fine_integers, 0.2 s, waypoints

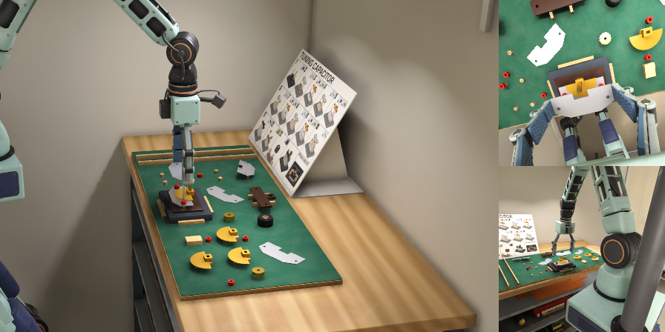R 448 -160 114, 1 0 -100, -22 -97 -1, 105. Base. Camera -244 -1776 851, 44 81 -38, 89 -46 3
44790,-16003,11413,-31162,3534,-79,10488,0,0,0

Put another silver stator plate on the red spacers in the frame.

44794,-15985,11022,-31157,3537,-81,10118,6,-2,1
